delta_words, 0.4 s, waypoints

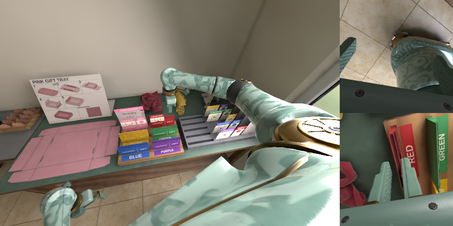R -2 478 461, 0 100 0, 18 0 -98, 16. L -383 698 35, 0 100 0, 85 0 53, 110. Base. Head -32 48. Camera 1433, 0 74 67, 100 0 0

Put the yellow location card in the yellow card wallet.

R right 163 up 3 away 39 tipaway 0 L right 0 B500500500
